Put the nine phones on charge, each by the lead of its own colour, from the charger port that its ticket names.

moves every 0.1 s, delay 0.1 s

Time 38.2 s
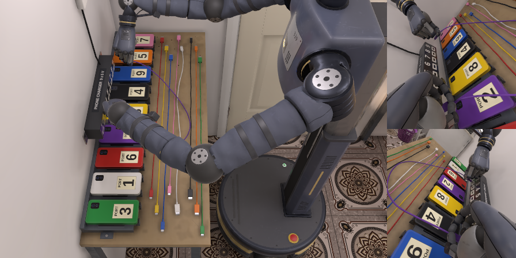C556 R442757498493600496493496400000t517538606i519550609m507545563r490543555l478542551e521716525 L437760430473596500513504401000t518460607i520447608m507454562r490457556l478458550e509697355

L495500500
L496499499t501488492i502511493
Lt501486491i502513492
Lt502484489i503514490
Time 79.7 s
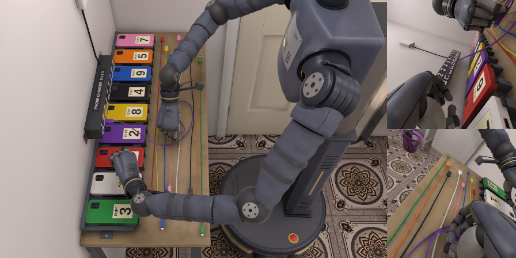C556 R488782433506600500491501400000t518538607i519550608m507545563r490543556l478542551e523719524 L440768396437564544496553415001t517465606i518442608m506457574r490460566l479461559e540726341

R527500502
Re502499506
R497501500t501511494i503489492m500501499
R481501498i502489492
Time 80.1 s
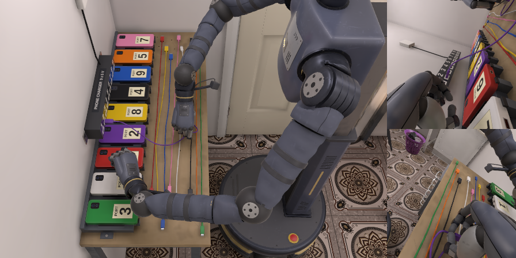C556 R498781434506600500491501400000t518538607i519550608m507545563r490543556l478542551e527720529 L440768396437564544496553415001t517465606i518442608m506457574r490460566l479461559e540726341

R471502497
R466502497
R465502497t501512493
R467502497t501514492i502486490
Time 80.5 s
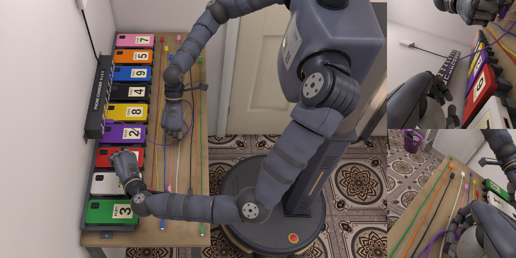C556 R487783433506600500491501400000t518538607i520550608m507546562r490543556l478542551e523719524 L440768396437564544496553415001t517465606i518442608m506457574r490460566l479461559e540726341

R470502497t502516490i503485488
R475502498t502518488i504483486
R481502500t502520487i504482485
R487501500t503521486i505481484
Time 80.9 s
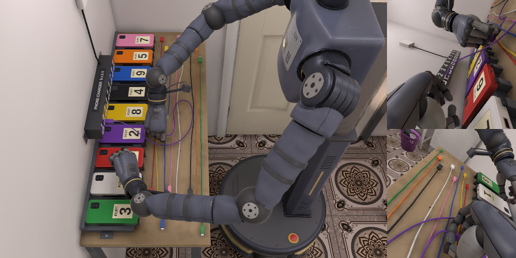C556 R474783432506600500492501400000t518538606i519550608m507546562r490543556l478542551e519718515 L440768396437564544496553415001t517465606i518442608m506457574r490460566l479461559e540726341

R492500500t502519487i504482485
R496501501t501515491i503486489r500501499l500500499
R499500500t501510494i502489492
hold
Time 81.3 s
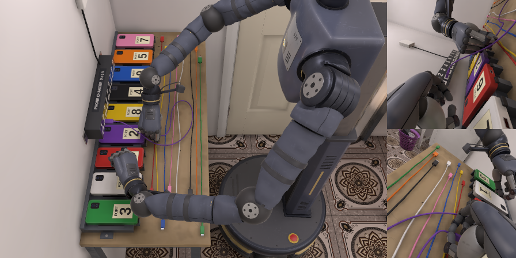C556 R470784432506600500492501400000t518538607i519550608m507546562r490543556l478542551e518717512 L440768396437564544496553415001t517465606i518442608m506457574r490460566l479461559e540726341

Ri502489492
Rt501511494l501500501
R500500500499500500500t501510494
R501500501495500500500t500508496i501492494
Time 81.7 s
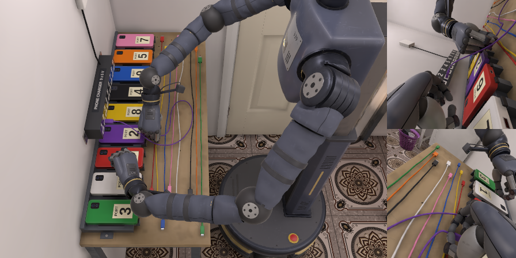C556 R470784432506600500492501400000t518538607i520550608m507546562r490544555l478542550e518717512 L440768396437564544496553415001t517465606i518442608m506457574r490460566l479461559e540726341

R502500501489500500500t500506497i501493495
R503499501485500500500t500505497i501494496m500500501r500499500
R503499502484500500500t499504498i499495497m500499502r500499501
R502499502483500500500i497496497m500499503r500499502l501499502
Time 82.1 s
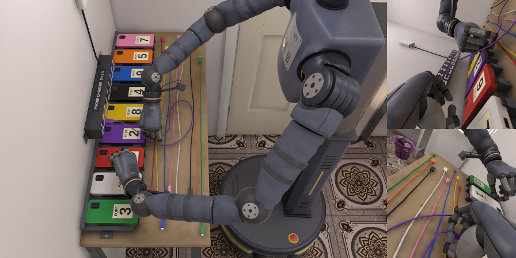C556 R471784431506599486492487401000t519537607i523550609m507546562r490544555l478542551e522721515 L440768396437564544496553415001t517465606i518442608m506457574r490460566l479461559e540726341

R502500502483500500500t499504498m500499503r500499503
R502501501485500500500m500499503r500499503l501499503
R502501500488500500500i501496497e510509499
R502500500493500500500t500503499m499500502r500499502
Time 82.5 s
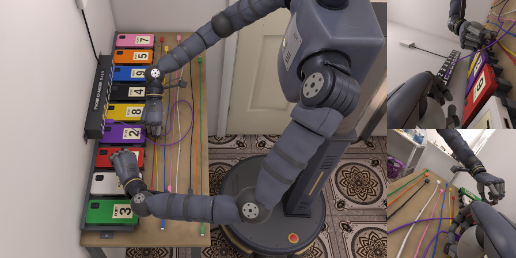C556 R471783431506592462492463408000t518537607i519551609m507544566r490542559l479541553e529728516 L440768396437564544496553415001t517465606i518442608m506457574r490460566l479461559e540726341

Rm499500502l500499501
R500500500499500500500i501497498m500500502r500499502l500499502
Rt500502499m500500502
Rm500500502
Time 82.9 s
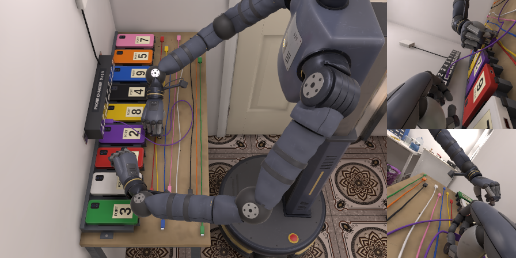C556 R472783431506590456492457410000t518537607i519551609m506544568r490541561l478540555e530729516 L440768396437564544496553415001t517465606i518442608m506457574r490460566l479461559e540726341

Rr500500501
Rt500504498i500496497m500500502l501500501
Rt500509495i501491493m500500501
Rt502515491i503485489m500500498r500501498l500501499
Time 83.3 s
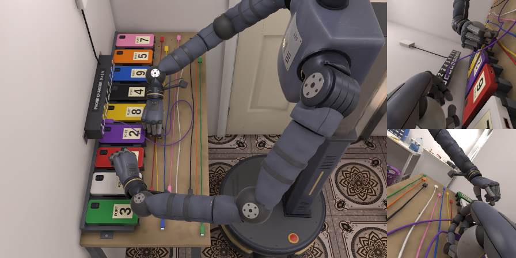C556 R472783431506590456492457410000t518537607i519551609m506543570r490541562l479539556e530729516 L440768396437564544496553415001t517465606i518442608m506457574r490460566l479461559e540726341

Rt502520488i504482485m500500497r500500497l500500498
R500500500501500500500i504481485m500500497r500500497l501501498
R500500500506500500500t502520487m500500497r500501497l501501498
R499500500511500500500t502516490i504485488m500500497r500501497l500501498
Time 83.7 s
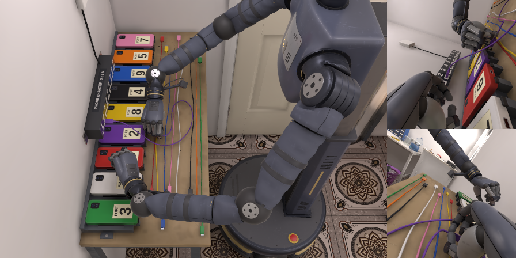C556 R472783431506590457492457410000t518538606i519550608m506544568r490541560l479540555e530729516 L440768396437564544496553415001t517465606i518442608m506457574r490460566l479461559e540726341

R498499499514500500500t501511493i503488491m500500497l500500498
R498499499516500500500t501511494i503489492m500500497r500501497l500500498
R498500499517500500500m500501498l500501498
R497500498517500500500t501511494
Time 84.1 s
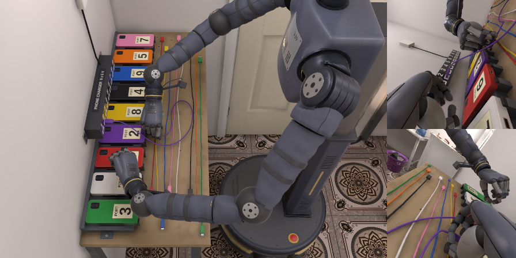C556 R471784431506597475492476403000t518538607i519550609m506544564r490542557l479541552e525724517 L440768396437564544496553415001t517465606i518442608m506457574r490460566l479461559e540726341

R497500499515500500500m500501499
R498500499513500500500t501512493i503488491e487485492
R499500500508500500500t501513493
Rt501513492i503487490
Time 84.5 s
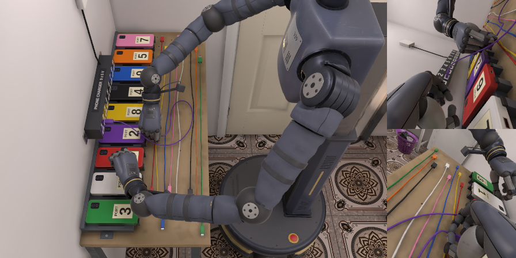C556 R470784432506600498492499400000t518538607i519550609m506545563r490543556l478542551e518717513 L440769396437564544496553415001t517465606i518442608m506457574r490460566l479461559e540726341

hold
R501500500t501514492
Ri503486489
Rt501515491
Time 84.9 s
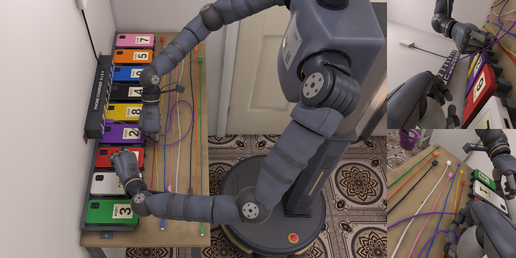C556 R470784432506600501492501400000t518538607i519550609m506545563r490543556l478542551e517716512 L440768396437564544496553415001t517465606i518442608m506457574r490460566l479461559e540726341

Rt502515491
R501498502t502516490i504485488
R502495506501500500500
R503491512502499500500i504484488
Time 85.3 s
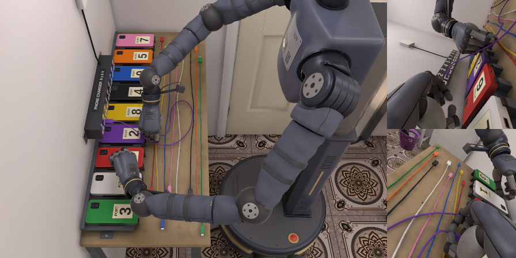C556 R470784432506600500492501400000t518538607i519550609m506545563r490543556l478542551e517716513 L440768396437564544496553415001t517465606i518442608m506457574r490460566l479461559e540726341

R504487518503499500500t502517489i504484487
R502486526505499500500
R495490535507499500500
R488493541508498499500t502519487i504482485
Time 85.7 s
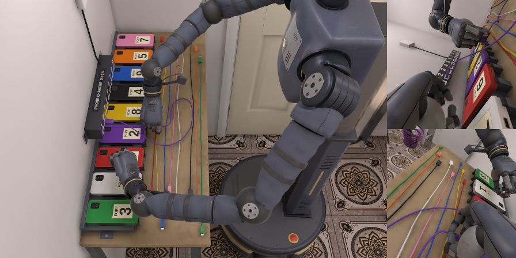C556 R471779440506600506493506400000t518538607i519550608m506545563r490543556l478542551e517713520 L440768396437564544496553415001t517465606i518442608m506457574r490460566l479461559e540726341

R485495544509498499500t502518488i504483486
R483497545509498499500t501514492i503486490m500501499r499501499e496484512
R483498543509498499500t501511494i502489492
R482499538508499500500
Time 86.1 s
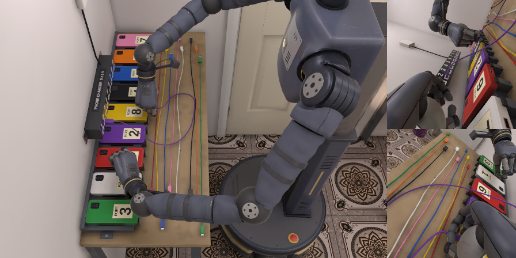C556 R465777459506598518496519402000t518538607i519550609m506545562r490543555l478542551e516707527 L440768396437564544496553415001t517465606i518442608m506457574r490460566l479461559e540726341

R482502530506499500500m500499500
R482504523505499500500m500499501r500500501
R483505518504499500500i502488491
R485506514503499500500t501512493
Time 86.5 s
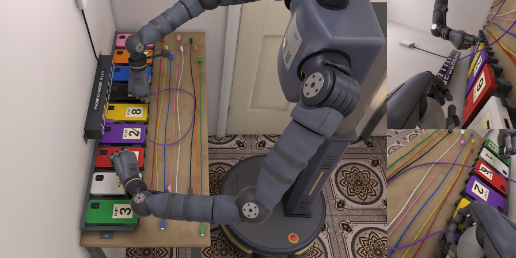C556 R457777474506596528497528404000t518538607i520550609m506545562r490543555l478542551e514704526 L440768396437564544496553415001t517465606i518442608m506457574r490460566l479461559e540726341

R489506510502499500500
R493505505t501513492
R496504502501500501500i503487490
R498503500t501512493i502489491m500500501l500500501
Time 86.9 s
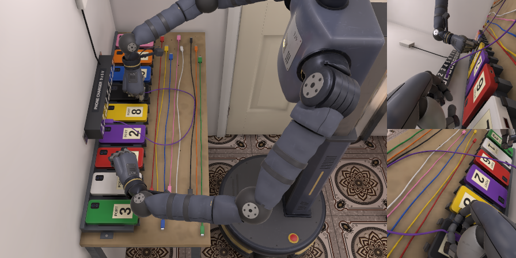C556 R452780479506595531499531405000t518538607i520550609m506545563r490543556l478542551e513704522 L440768396437564544496553415001t517465606i518442608m506457574r490460566l479461559e540726341

Rt501506496i501497495m500499505r500500503l500500503
Rt500499499i499507499m500499508r500496506l501498506
Rt500496500i499510500m500499509r500497508l501498507
Rt499495501i498510501m500500507
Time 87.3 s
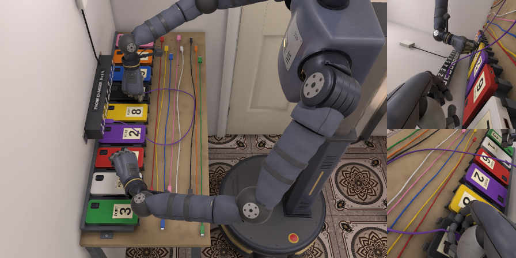C556 R452780479505595531498531405000t518538605i519552607m507544567r490542559l478541554e512704521 L440768396437564544496553415001t517465606i518442608m506457574r490460566l479461559e540726341

Ri498510502m500500503r500500504l501499503
Rt500499500i498508502m500500501l500500501
Rl500500501
R501501500t501502499i500500501
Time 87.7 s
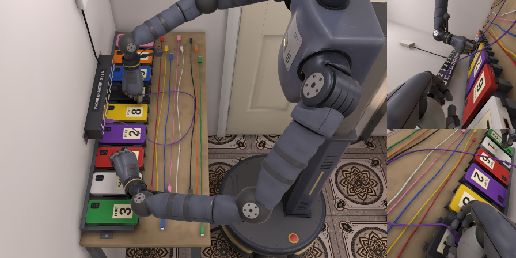C556 R452780479505595531498531405003t517534606i518560607m507543574r490540566l479539559e512704521 L440768396437564544496553415001t517465606i518442608m506457574r490460566l479461559e540726341

R501498501t501508496i501493498m500500498r500500498l501500498
R500494501499500500500t502515492i503486493m500500497r500500497
R498488501497500500500t502517490i503484490m500500497r500500497l501500497
R496484501493500501500t499494504i499505504m500500502r500500502l500500502
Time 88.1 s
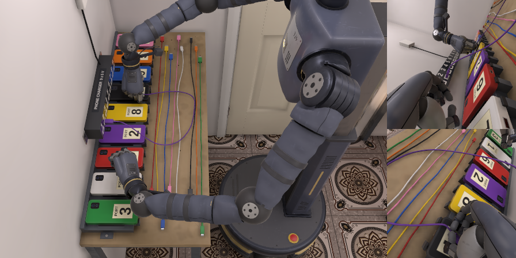C556 R452779479505595531498531405000t519541603i520554605m507543572r490540564l479539558e513704522 L440769396437564544496553415001t517465606i518442608m506457574r490460566l479461559e540726341

R494484502489499502500t499493504i498506504r500500502l500500502
R492486503486498502500r500500502
R491487502485498502500i499502501
R492490502487499502500
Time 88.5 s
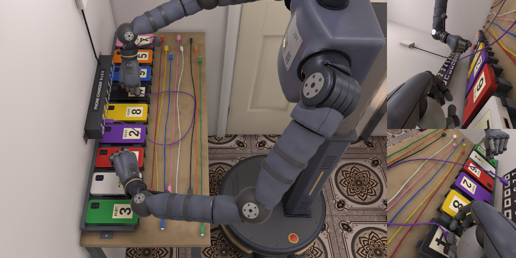C556 R449772479503599516499516401000t518536606i519558608m507543574r490540565l479539559e514703526 L440768396437564544496553415001t517465606i518442608m506457574r490460566l479461559e540726341

R495493502490499502500
R497496501494500501500
hold
hold
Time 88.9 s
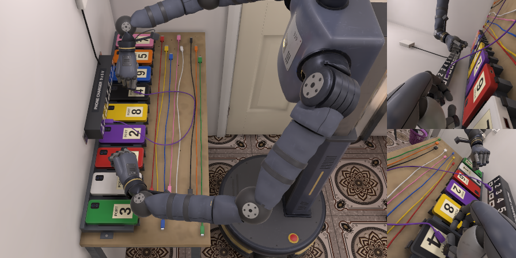C556 R446769479500600500500500400001t518535606i519559608m507543574r490540566l479539559e515704527 L440768396437564544496553415001t517465606i518442608m506457574r490460566l479461559e540726341

hold
R502502500500502500500
R504504500500505500500
R506507500500509501500e509503516
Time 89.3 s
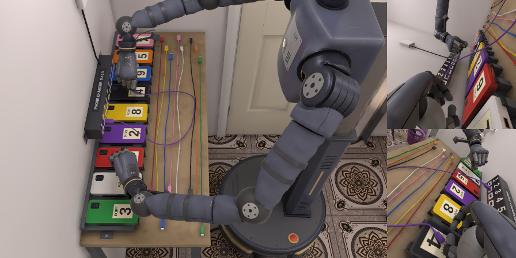C556 R446769479500600500498500400001t518535606i519559608m507543574r490540566l479539559e515705528 L440769396437564544496553415001t517465606i518442608m506457574r490460566l479461559e540726341

R508510499500513501500
R510512498500515501500
R510512498500514501500
R508512499500512501500
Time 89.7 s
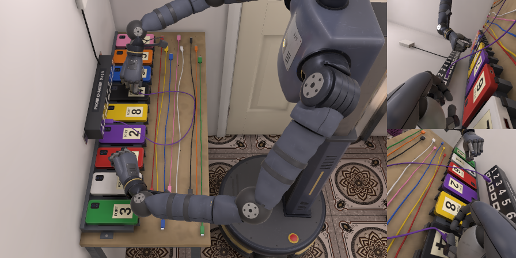C556 R450774478499600501478500402001t518535606i519559608m507543574r490540566l479539559e520707535 L440768396437564544496553415001t517465606i518442608m506457574r490460566l479461559e540726341

R505512499500509501500
R503512499500504500500
R501509500500501500500
R500506500
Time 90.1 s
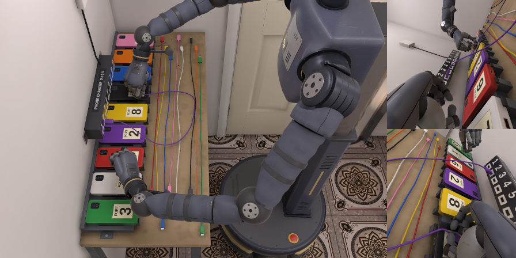C556 R452779478498600501468500405001t518535606i519559608m507543574r490540566l479539559e524710538 L440768396437564544496553415001t517465606i518442608m506457574r490460566l479461559e540726341

R500503500
R501501500
hold
R500500500t500505500i500495500
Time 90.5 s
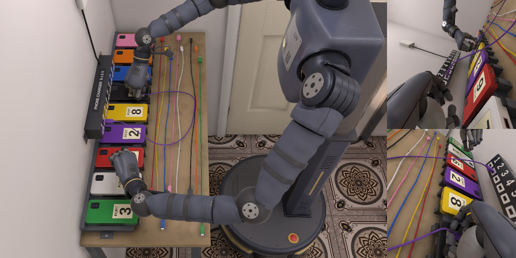C556 R452780478498600501468500405001t518535606i519559608m507543574r490540566l479539559e524711537 L440768396437564544496553415001t517465606i518442608m506457574r490460566l479461559e540726341

hold
Rt500505500i501495499
Rt500503500i501495499
Rt500503500i501495499
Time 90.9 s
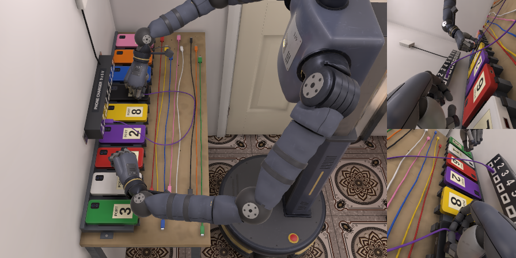C556 R452780478498600501468500405000t518540607i519555608m507543574r490540566l479539559e524711537 L440768396437564544496553415001t517465606i518442608m506457574r490460566l479461559e540726341

Rt500504500i501494499
Rt500504497i501495497
Rt501513491i502487491m500500498r500501498l500500498
Rt502521485i504481484m500500497r500500497
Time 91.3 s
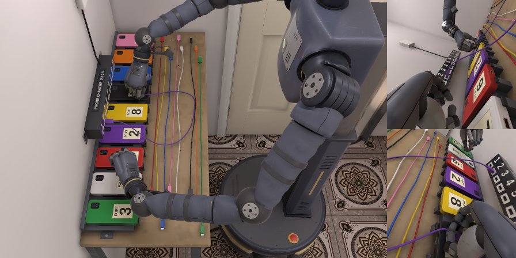C556 R452780478498600501468500405000t518540607i519553609m507543574r490540566l479539559e524711537 L440768396437564544496553415001t517465606i518442608m506457574r490460566l479461559e540726341

Rt503522484i504479484m500500497r500500497l501500497
Ri504480484m500500497r500500497
Ri504481485m500500497r500500497l501501498
R500498500m500500497r500500497l500501498
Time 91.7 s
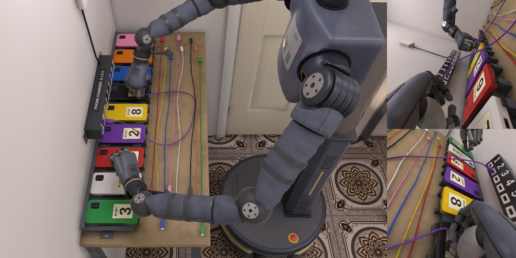C556 R452780478498600501468500405000t518542606i519551607m507544570r490540562l479539556e524711537 L440768396437564544496553415001t517465606i518442608m506457574r490460566l479461559e540726341

R501496500m500500497r500500497l500500498
R501493500m500500497l500500498
R502490500m500500497r500501498l500501498
R502489501m500500497r500501498l500501498
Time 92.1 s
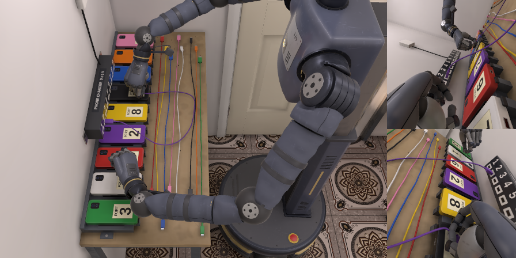C556 R452778478498600501468500405000t517542606i520551607m507544566r490540559l479540553e524710538 L440768396437564544496553415001t517465606i518442608m506457574r490460566l479461559e540726341

R501491500m500501498l500501498
R501494500r500501499
Rm500501499
R500500500r499501499
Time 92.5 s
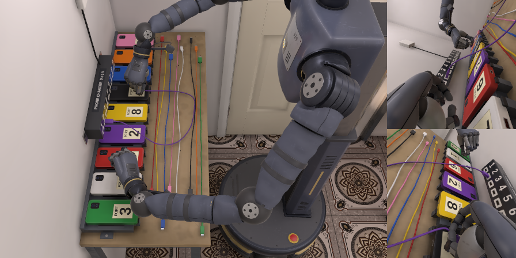C556 R453775478498600501468500405000t517542606i520551607m507545563r490541557l478541551e525709540 L440768396437564544496553415001t517465606i518442608m506457574r490460566l479461559e540726341

Rr499501499
R500500500r500502499
hold
R503499498
R509499494498499500500
R518499489496497501500
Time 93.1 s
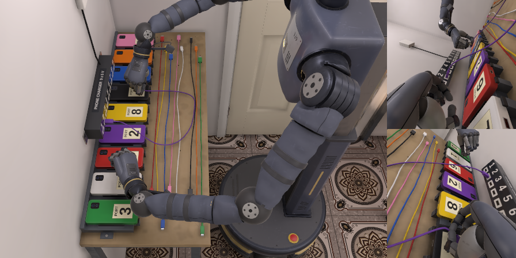C556 R453775477498600501468500405000t517542606i520551607m507545563r490543556l478541551e525709540 L440768396437564544496553415001t517465606i518442608m506457574r490460566l479461559e540726341

R528498482493494502500
R533497476491493502500e514506511
R534498474491493501500
R530501471490492502500
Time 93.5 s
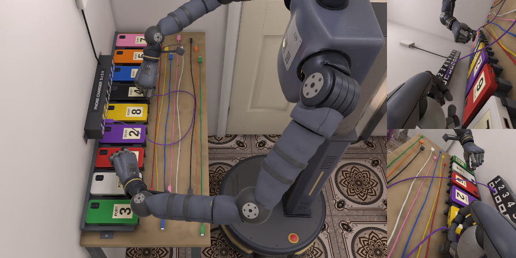C556 R464774470496600491476490404000t517542606i520551607m507545563r490543556l478541551e530711544 L440768396437564544496553415001t517465606i518442608m506457574r490460566l479461559e540726341

R524505468488491502500
R517507466488490502500
R513508465488490502500
R509509465488491502500
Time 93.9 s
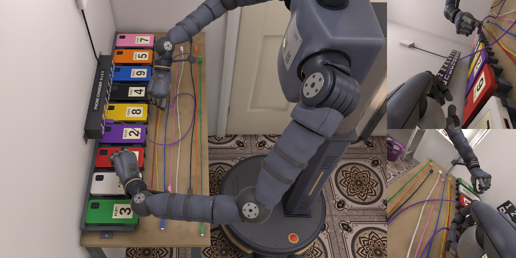C556 R475775455495597474489474404000t517542606i520551607m507545563r490543556l478541551e534718542 L440768396437564544496553415001t517465606i518442608m506457574r490460566l479461559e540726341

R505510467488491502500
R500510471489492502500
R496511474491493503500
R492511478492494502500
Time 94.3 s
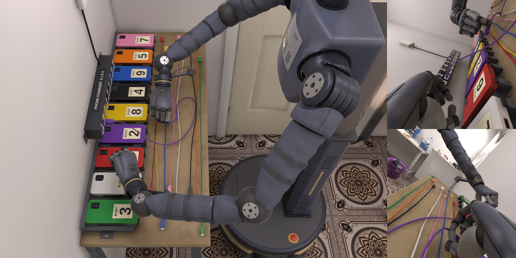C556 R477779440497590457503457410000t517542606i520551607m507545563r490543556l478541551e534727529 L440768396437564544496553415001t517465606i518442608m506457574r490460566l479461559e540726341

R490509483494495501500
R490506490497497501500
R492503496499499501500
R495501499
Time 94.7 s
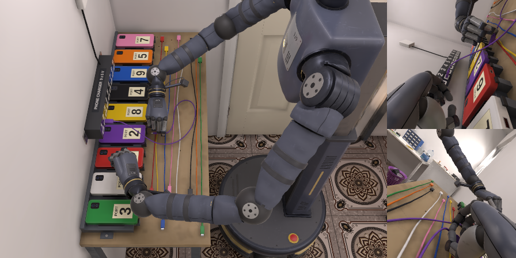C556 R473783432499586449510449414000t517542606i520551607m507545563r490543556l478541551e531730516 L440769396437564544496553415001t517465606i518442608m506457574r490460566l479461559e540726341

hold
hold
hold
R499500500498501502500
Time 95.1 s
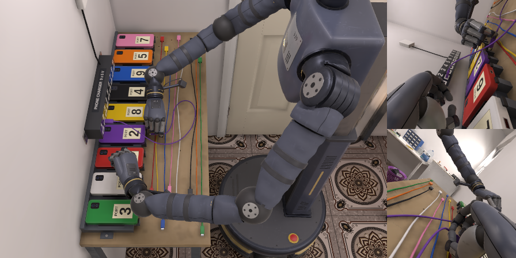C556 R472783432499586449511449415000t517542606i520551607m507545563r490543556l478541551e530729515 L440768396437564544496553415001t517465606i518442608m506457574r490460566l479461559e540726341

R497500500496502504500
R495499499494503505500
R494499498493503506500
R494500499495502505500
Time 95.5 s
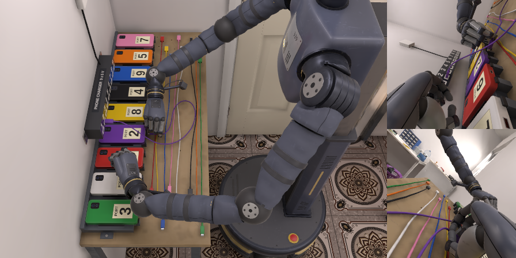C556 R470783431493583444511445417000t517542606i520551607m507545563r490543556l478541551e532731514 L440768396437564544496553415001t517465606i518442608m506457574r490460566l479461559e540726341

R494500500498501502500
R494500500
R494499499
R493499500
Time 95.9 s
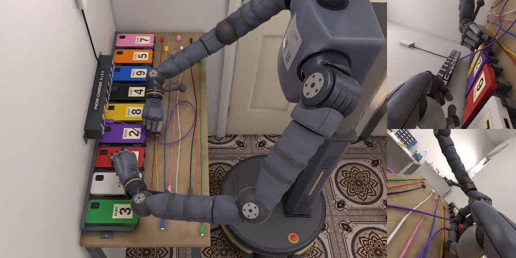C556 R468783431489580440512442420000t518542606i520551607m507545563r490543556l478541551e532732512 L440768396437564544496553415001t517465606i518442608m506457574r490460566l479461559e540726341

R492499501
Re495496500
hold
hold
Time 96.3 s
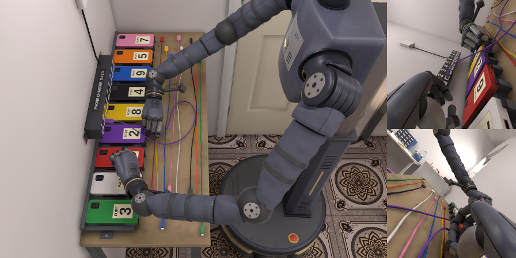C556 R468783431489580440512442420000t518542606i520551607m507545563r490543556l478541551e531731511 L440768396437564544496553415001t517465606i518442608m506457574r490460566l479461559e540726341

hold
hold
R495500502t503519487i504482487
R497500502t502515490i503486490
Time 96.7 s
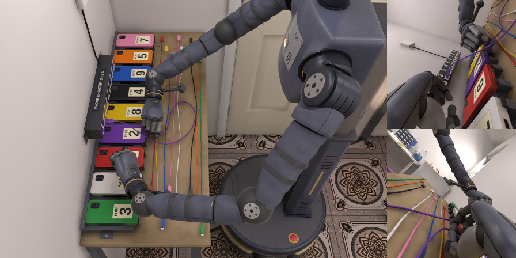C556 R468783430489580440512442420000t518542606i520551607m507545563r490543556l478541551e531731512 L440768396437564544496553415001t517465606i518442608m506457574r490460566l479461559e540726341

R501500502t502511493i502489493
R503499501t502509495i502491495
R504500498500500500500t501507496i501493496
R504500495t501505497i501496497
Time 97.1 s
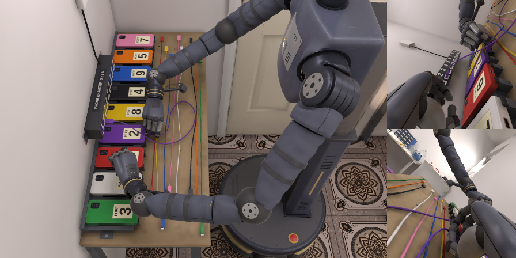C556 R468783431488580441512442420000t517541607i519551608m507545563r490543556l478541551e532732513 L440769396437564544496553415001t517465606i518442608m506457574r490460566l479461559e540726341

R503500495t501503498i501497498m500500501r499499501l500500501
R502499495m500499503r500499503l501499502
Rt500503498m500499504r500499503l501499503
Rr500499503
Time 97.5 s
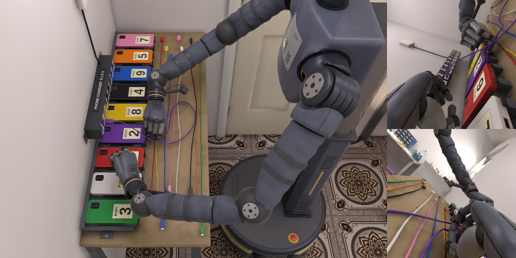C556 R469783428488580441512442420000t518541607i520551608m507544565r490542558l478541552e533732513 L440768396437564544496553415001t517465606i518442608m506457574r490460566l479461559e540726341

Rm500500502
Rl500500501
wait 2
R500500500496499500500
R499500501492499501500
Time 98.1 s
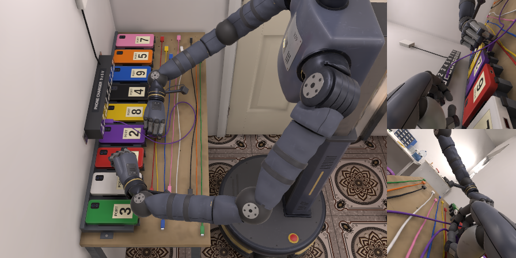C556 R470783428488580441512442420000t518541607i520551608m507544567r490542560l478540555e533732513 L440768396437564544496553415001t517465606i518442608m506457574r490460566l479461559e540726341

R499500501490498501500m500500501
R498500501489498501500i500497499
R498500500492499501500
R499500499496499501500r500500501
